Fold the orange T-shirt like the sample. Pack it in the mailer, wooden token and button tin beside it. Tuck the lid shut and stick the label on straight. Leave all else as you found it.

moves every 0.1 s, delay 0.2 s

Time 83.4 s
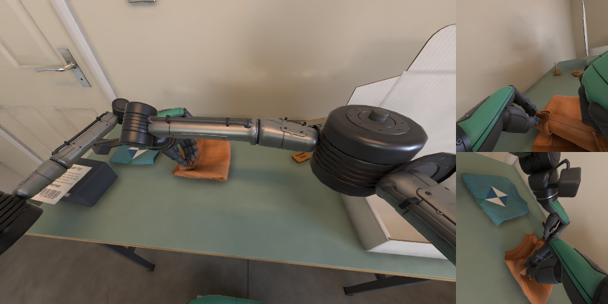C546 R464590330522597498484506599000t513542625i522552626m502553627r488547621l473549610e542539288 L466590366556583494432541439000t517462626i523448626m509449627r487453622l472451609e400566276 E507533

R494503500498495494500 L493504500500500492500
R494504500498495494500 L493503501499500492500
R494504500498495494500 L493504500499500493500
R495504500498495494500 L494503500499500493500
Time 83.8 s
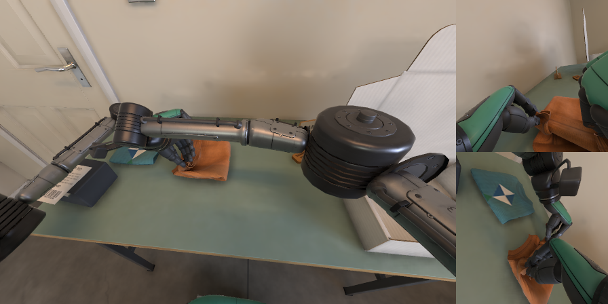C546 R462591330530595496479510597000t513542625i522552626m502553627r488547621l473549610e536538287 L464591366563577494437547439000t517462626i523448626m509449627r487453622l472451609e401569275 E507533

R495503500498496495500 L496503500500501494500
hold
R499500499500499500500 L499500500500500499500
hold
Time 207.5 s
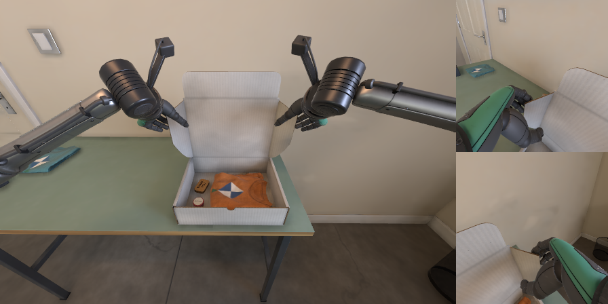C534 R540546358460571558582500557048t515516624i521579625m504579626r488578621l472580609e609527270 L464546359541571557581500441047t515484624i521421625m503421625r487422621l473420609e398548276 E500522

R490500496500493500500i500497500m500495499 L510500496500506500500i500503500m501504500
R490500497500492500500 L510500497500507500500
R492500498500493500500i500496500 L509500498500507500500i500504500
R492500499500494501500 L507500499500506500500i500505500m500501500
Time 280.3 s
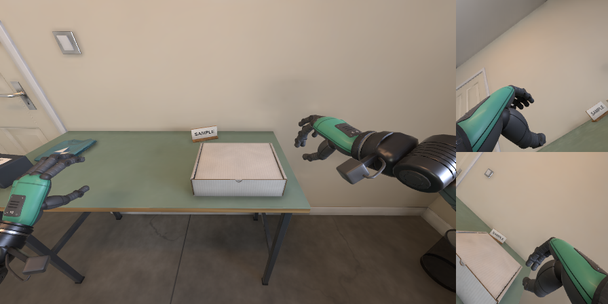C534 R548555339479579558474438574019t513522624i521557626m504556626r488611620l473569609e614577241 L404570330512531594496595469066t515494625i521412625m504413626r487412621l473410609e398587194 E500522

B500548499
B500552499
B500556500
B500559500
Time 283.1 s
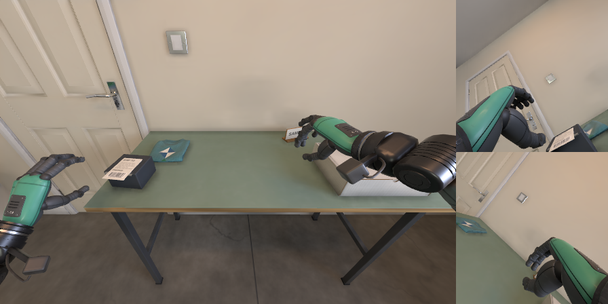C534 R548555339479579558474438574019t513522624i521557626m504556626r488611620l473569609e614577241 L404570330512531594496595469066t515494625i521412625m504413626r487412621l473410609e398587194 E500522

hold
hold
L500508502503500500500t500498500i500504500m500504500r500504500l500503500
L500517504506501499500t500493500i500509500m500510500r500510500l500509500
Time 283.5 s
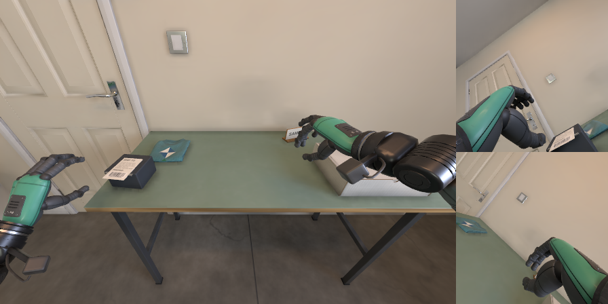C534 R548555339479579558474438574019t513522624i521557626m504556626r488611620l473569609e614577241 L404570330512531594496595469066t515494625i521412625m504413626r487412621l473410609e398587194 E500522

L501523507508501499500t500490500i500512500m500512500r500512500l500511500
L501524509509501499500t500490500i500512500m500512500r500512500l500511500
L502525511510501499500t500491500i500505500m500506500r500505500l500504500
L502525513510501498500t500492500i500506500m500505500r500505500l500504500
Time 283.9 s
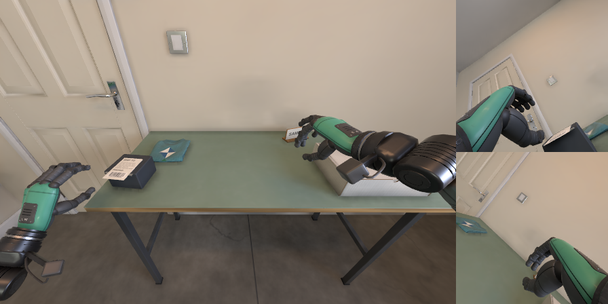C534 R548555339479579558474438574019t513522624i521557626m504556626r488611620l473569609e614577241 L404578333513521597497598479046t515485625i521424626m504425626r487424621l473422609e403593198 E500522

L503523515508501498500t500494499i500505499m500503499l500503500
L503520516507500499500t500499500i500502500m500502500r500502500l500501500
L503516517506500499500t500496499i500502500m500502500r500501500l500502500
L503512515505500500500t501488497i500506499m500503499
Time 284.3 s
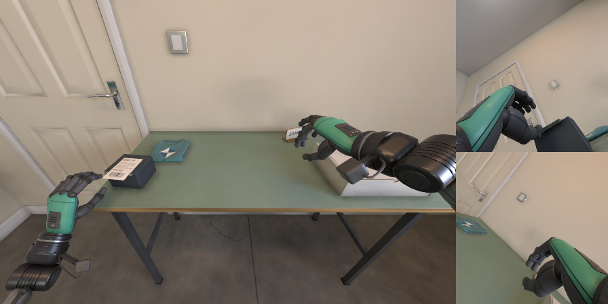C534 R548555339479579558474438574019t513522624i521557626m504556626r488611620l473569609e614577241 L405587339514508599499600492032t515478624i521430625m504430625r487429621l473426609e407599208 E500522

L502507509503500500500t500499500i500501500m500499500
Li500498500m500499500
hold
L500499500
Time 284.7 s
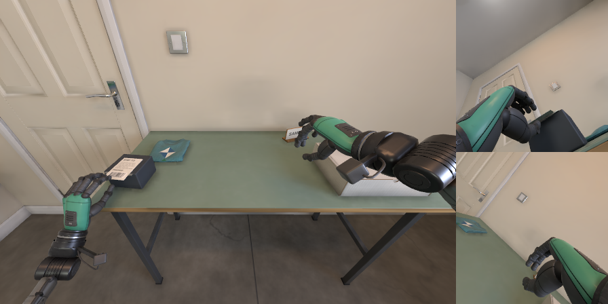C534 R548555339479579558474438574019t513522624i521557626m504556626r488611620l473569609e614577241 L406591343514503599499600497030t515475624i521431625m504430625r487429621l473427609e410602214 E500522

L500499501t500498500i500502500m500502500r500503500l499502500
L500499505t500495499i500502500m500501500l499503500
L501499508t500498500i500501500m500502500r500502500l500501500
L502500511t500496499i500501500r500501500l500501500
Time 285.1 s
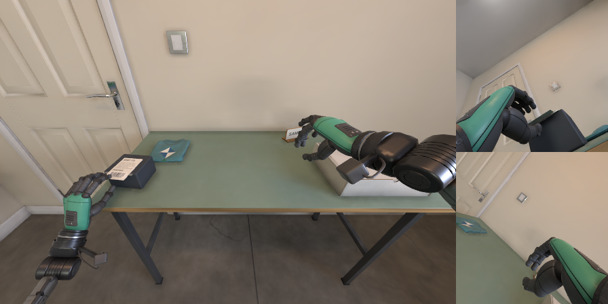C534 R548555339479579558474438574019t513522624i521557626m504556626r488611620l473569609e614577241 L406591344514503599499600497027t515473624i521431625m504431625r487432621l472429609e409602215 E500522

L502501512t501491498i500505499m500503499l500501500
L501500512t500499500i500501500m500501500
L501499511t500496500i500502500m500501500
Lt499506502i500498501m500499501
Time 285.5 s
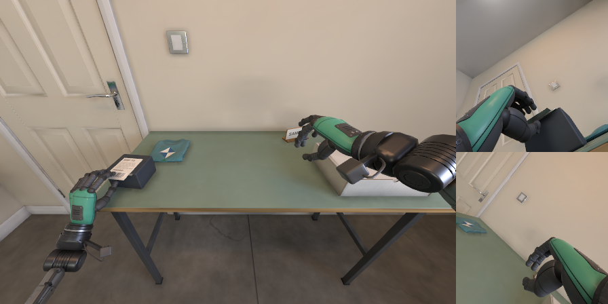C534 R548555339479579558474438574019t513522624i521557626m504556626r488611620l473569609e614577241 L406591349514503599499600497019t516468623i521434625m504433625r488432621l472430609e410602220 E500522

hold
hold
L500500500t500502500
Lt500496500i500504500m500503500r500502500l500503500
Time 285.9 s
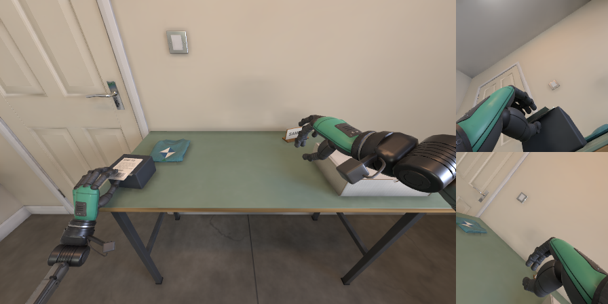C534 R548555339479579558474438574019t513522624i521557626m504556626r488611620l473569609e614577241 L407591350514503599499600497026t515473625i521433626m504432626r488432621l472430609e410602221 E500522

Lt500493500i500506500m500506500r500505500l500505500
Li500506500l500505500
Lt500494500i500506500m500506500r500505500l500505500
Lt500494500i500506500m500506500r500505500l500506500
Lt500494500i500506500m500506500r500505500l500506500
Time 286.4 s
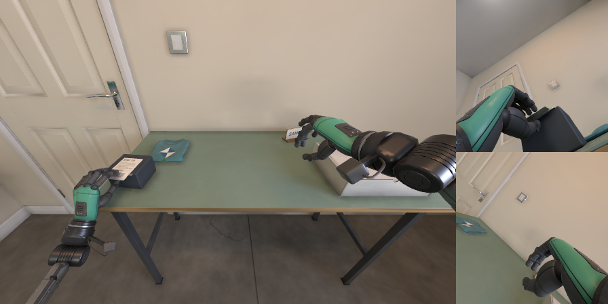C534 R548555339479579558474438574019t513522624i521557626m504556626r488611620l473569609e614577241 L407591350514503599499600497013t515467625i521439626m504439626r488437621l472436609e410602221 E500522

Lt500494500i500507500m500506500r500505500l500506500
Lt500494499i500507499m500506499r500505500l500506500
Lt500497499i500503499m500501499r500506500l500506500
Lt501492497i500504498m500502499r500509500l500507500
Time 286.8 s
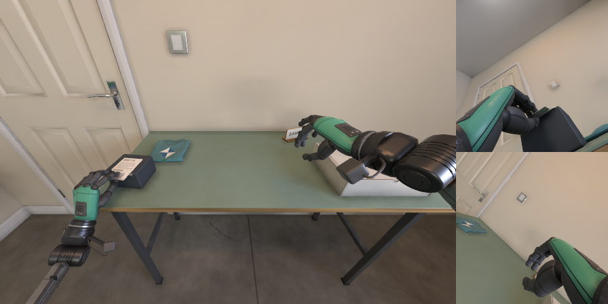C534 R548555339479579558474438574019t513522624i521557626m504556626r488611620l473569609e614577241 L407591350514503599499600497000t515461625i521446626m504445626r487443622l472442609e410602221 E500522

Lt501486495i499506497m500503498
Lt502483494i499509497m500504498r501503499
Li499508497r501505498
hold
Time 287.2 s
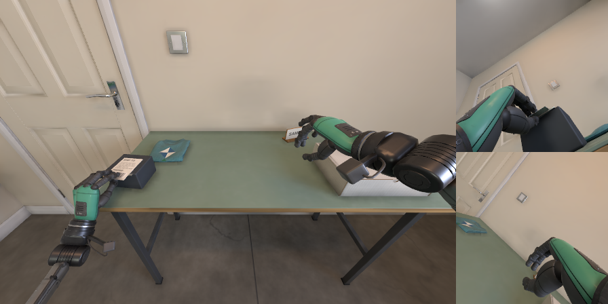C534 R548555339479579558474438574019t513522624i521557626m504556626r488611620l473569609e614577241 L407591350514503599499600497000t515459624i521448625m504447625r487448623l472450610e410602221 E500522

Lt502485495r501505498
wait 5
L500501499
hold
hold
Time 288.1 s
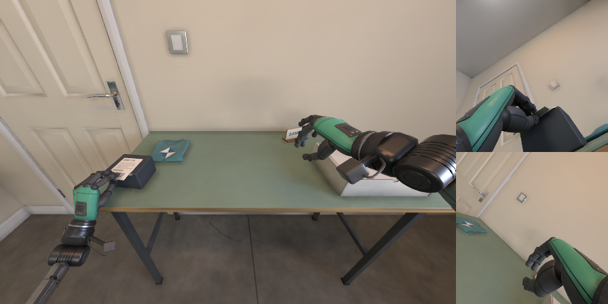C534 R548555339479579558474438574019t513522624i521557626m504556626r488611620l473569609e614577241 L407591350514503599499600497000t515458625i521447625m504447625r488448623l472450610e410602221 E500522

hold
L500499499
L500498499t501486494m500503499r501506497
L500496499
L500495499
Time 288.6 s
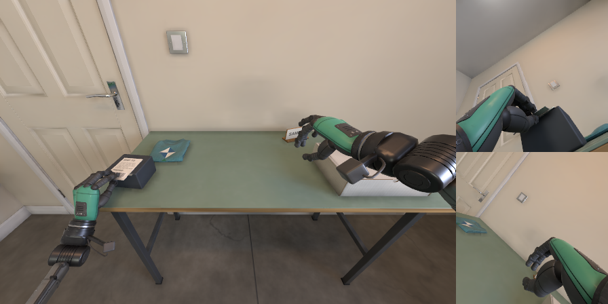C534 R548555339479579558474438574019t513522624i521557626m504556626r488611620l473569609e614577241 L407591350514503599499600497000t515458625i521447625m504447625r488448623l472450610e410602221 E500522

L499494498
L499493497
L500493496t501486495r500502499
L500493497
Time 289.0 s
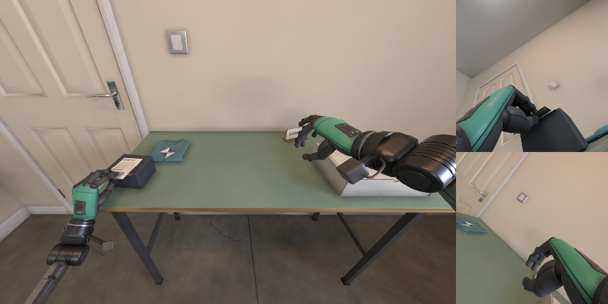C534 R548555339479579558474438574019t513522624i521557626m504556626r488611620l473569609e614577241 L406589350514503599499600497000t515458624i521447625m504447625r488451621l472450610e409602220 E500522

L500492498
L499491498
L499494498
hold
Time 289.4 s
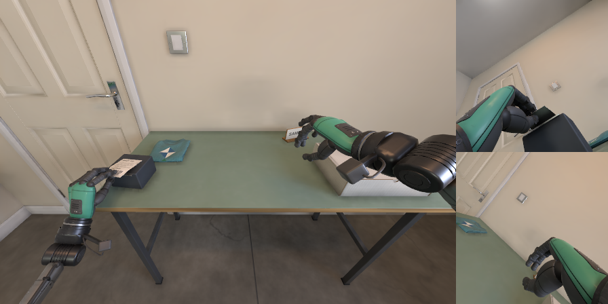C534 R548555339479579558474438574019t513522624i521557626m504556626r488611620l473569609e614577241 L406586349514503599499600497000t515458624i521447625m503446625r488452621l472450610e409601219 E500522

hold
hold
L501490499499500500500
L501480497
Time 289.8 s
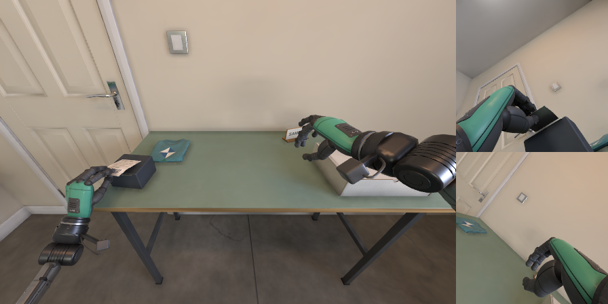C534 R548555339479579558474438574019t513522624i521557626m504556626r488611620l473569609e614577241 L406585348514503599499600497000t515458624i521447625m503446625r488452621l472450610e409601219 E500522

L502475496498499500500
L503475496498498501500
L506476496498498501500
L509477496498499500500
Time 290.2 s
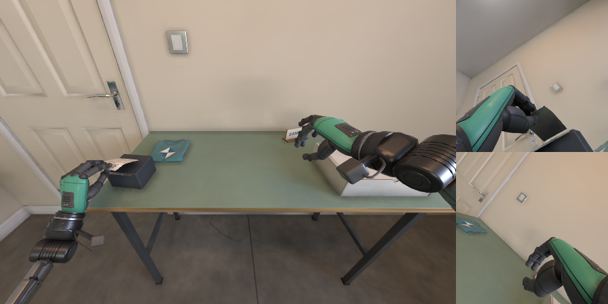C534 R548555339479579558474438574019t513522624i521557626m504556626r488611620l473569609e614577241 L407576347513506599499600494000t515458624i521447625m503446625r488452621l472450610e407600216 E500522

L516479495497499500500
L523479495497498500500
L531481494497497500500
L535484495498497500500
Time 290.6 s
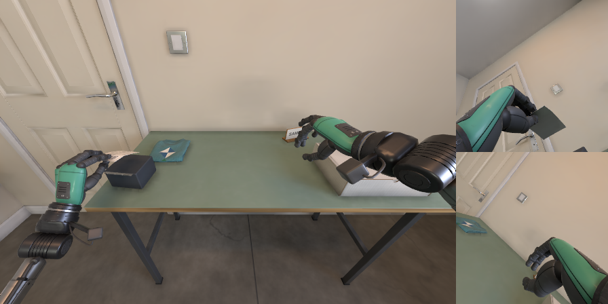C534 R548555339479579558474438574019t513522624i521557626m504556626r488611620l473569609e614577241 L415567345510511599499599489000t515458624i521447625m503446625r488452621l472450610e410602214 E500522

L535490496498498501500
L534494496498498500500
L533497496497498500500
L533498497
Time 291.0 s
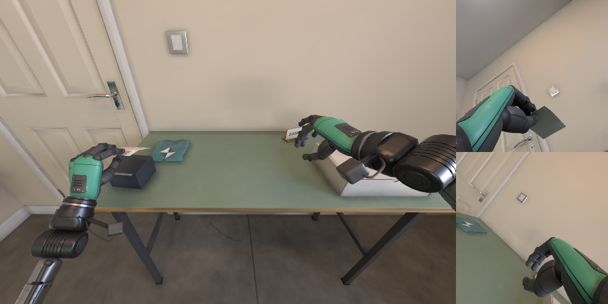C534 R548555339479579558474438574019t513522624i521557626m504556626r488611620l473569609e614577241 L427563344506514599499599486000t515458624i521447625m503446625r488452621l472450610e421607213 E500522

L533499497498499500500
L532499498498498500500
L531499498498498500500
L530499498498498500500
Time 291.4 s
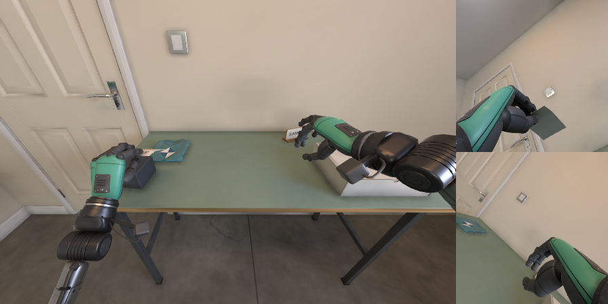C534 R548555339479579558474438574019t513522624i521557626m504556626r488611620l473569609e614577241 L442563342503517598500598483000t515458624i521447625m503446625r488452621l472450610e434610213 E500522

L529499498
L527499499499499500500
L525499499499499501500
L522499499499499500500
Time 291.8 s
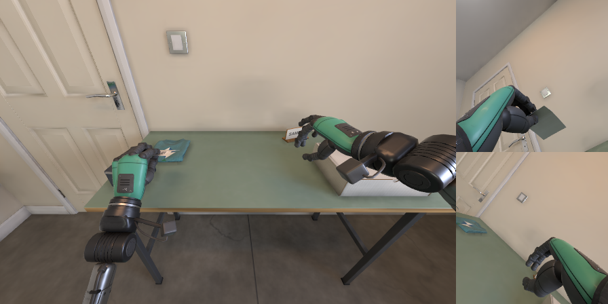C534 R548555339479579558474438574019t513522624i521557626m504556626r488611620l473569609e614577241 L454563342501520598500598480000t515458624i521447625m503446625r488452621l472450610e448611213 E500522

L513499499499500500500t501488495m501504498
hold
L500500500
hold
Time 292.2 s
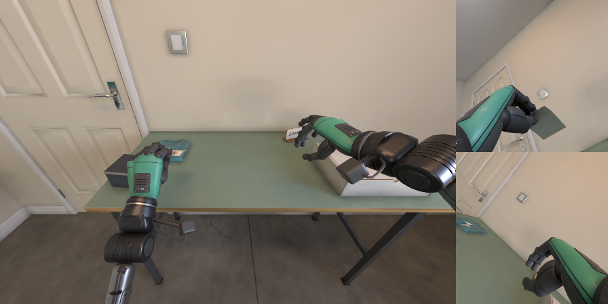C534 R548555339479579558474438574019t513522624i521557626m504556626r488611620l473569609e614577241 L459563342500521598500598479000t515458624i521447625m504446625r488452621l472450610e454610212 E500522

hold
hold
hold
Le497500500
hold
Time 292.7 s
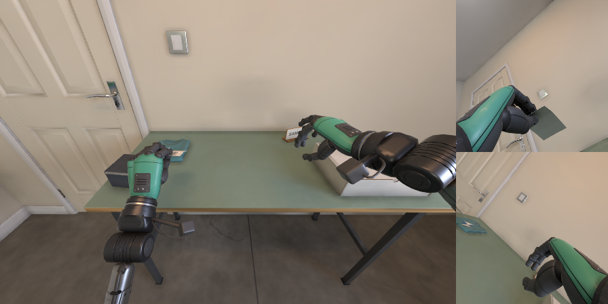C534 R548555339479579558474438574019t513522624i521557626m504556626r488611620l473569609e614577241 L459563342500521598500598479000t515458624i521447625m504446625r488452621l472450610e454610212 E500522

hold
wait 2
B500499500
B500495500
B501489500
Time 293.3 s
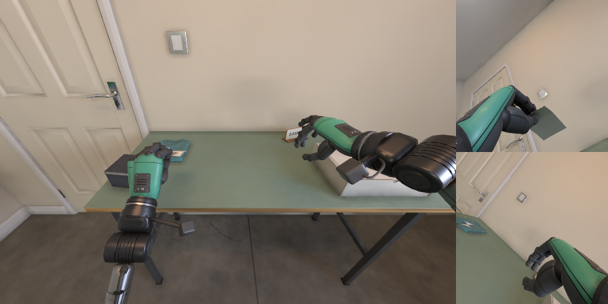C534 R548555339479579558474438574019t513522624i521557626m504556626r488611620l473569609e614578241 L459563342500521598500598479000t515458624i521447625m504446625r488452621l472450610e453610212 E500522

B502483500
B502478500
B502472500
B503467500
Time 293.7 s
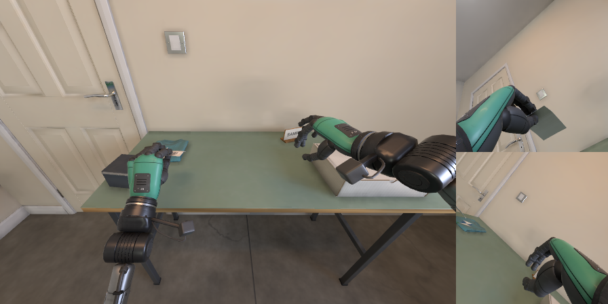C534 R548555339480579558474438574019t513522624i521557626m504556626r488611620l473569609e616578241 L459563342501521598500598479000t515458624i521447625m504446625r488452621l472450610e455610213 E500522

B503461500
B503457500
B504452500
B505448500
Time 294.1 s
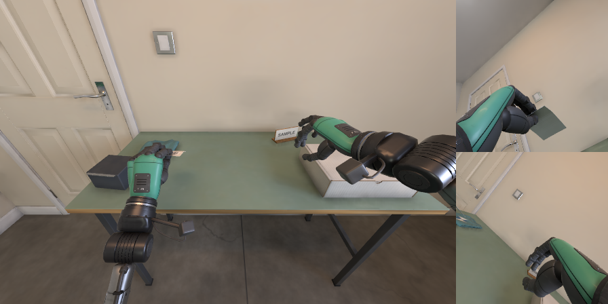C534 R548555339480579558474438574019t513522624i521557626m504556626r488611620l473569609e617578241 L459563342501521598500598479000t515458624i521447625m504446625r488452621l472450610e456610213 E500522

B505444500
B504441500
B505438499
B505436499
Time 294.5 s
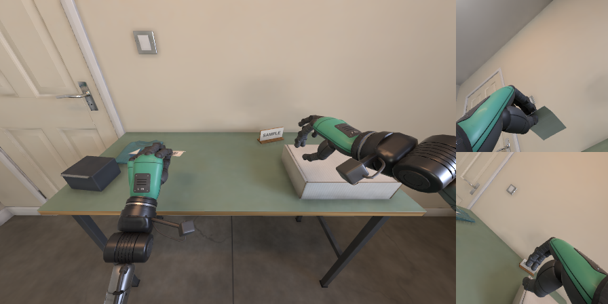C534 R548555339480579558474438574019t513522624i521557626m504556626r488611620l473569609e618577241 L459563342501521598500598479000t515458624i521447625m504446625r488452621l472450610e456610212 E500522

B506434500
B505432500
B506430500
B506429500
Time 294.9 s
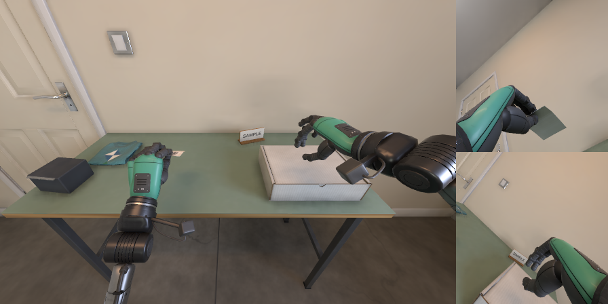C534 R548555339479579558474438574019t513522624i521557626m504556626r488611620l473569609e618578241 L459563342500521598500598479000t515458624i521447625m504446625r488452621l472450610e457610213 E500522

B506429500
B505430500
B505431500
B506433500
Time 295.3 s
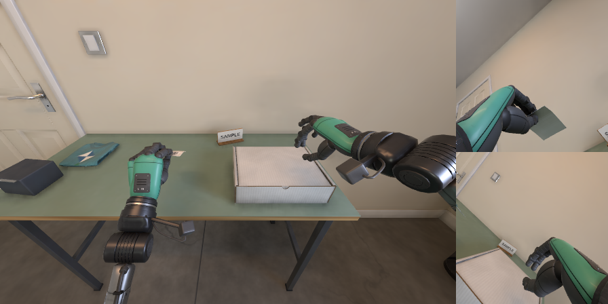C534 R548555339479579558474438574019t513522624i521557626m504556626r488611620l473569609e618577241 L459563342500521598500598479000t515458624i521447625m504446625r488452621l472450610e456610213 E500522

B506434500
B505436500
B505439500
B505443499
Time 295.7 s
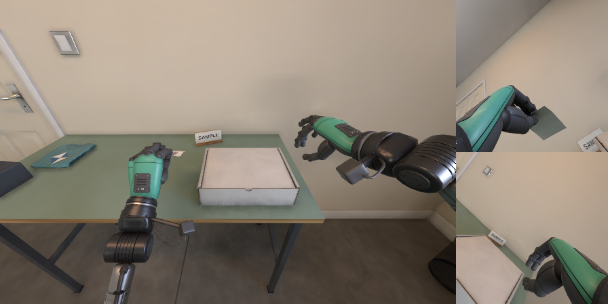C534 R548555339479579558474438574019t513522624i521557626m504556626r488611620l473569609e617578241 L459563342500521598500598479000t515458624i521447625m504446625r488452621l472450610e456610213 E500522

B504446499
B504449500
B504454500
B504459500
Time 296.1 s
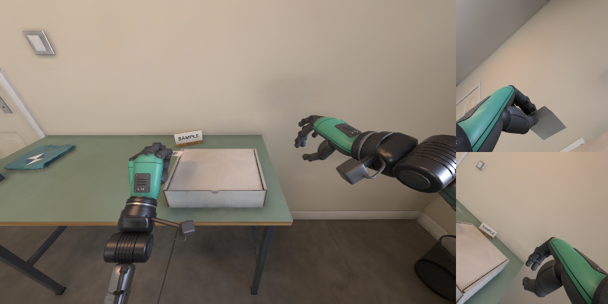C534 R548555339479579558474438574019t513522624i521557626m504556626r488611620l473569609e617577241 L459563342500521598500598479000t515458624i521447625m504446625r488452621l472450610e456610212 E500522

B503464500
B502469500
B502474500
B502479500
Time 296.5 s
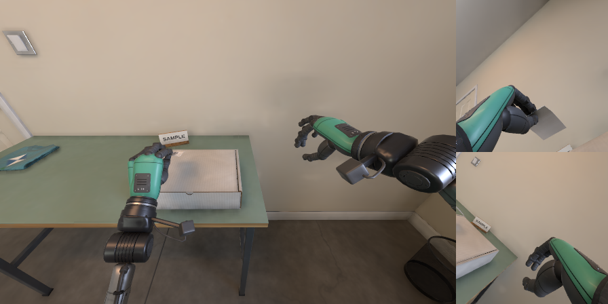C534 R548555339479579558474438574019t513522624i521557626m504556626r488611620l473569609e614577241 L459563342500521598500598479000t515458624i521447625m504446625r488452621l472450610e453610212 E500522

B501485500
B500492500
hold
hold
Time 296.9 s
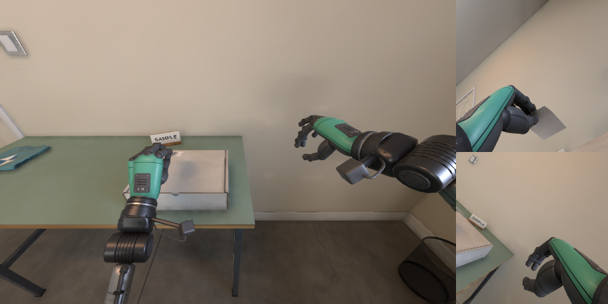C534 R548556339479579558474438574019t513522624i521557626m504556626r488611620l473569609e614577240 L459563342500521598499598479000t515458624i521447625m504446625r488452621l472450610e453610212 E500522

hold
hold
hold
hold
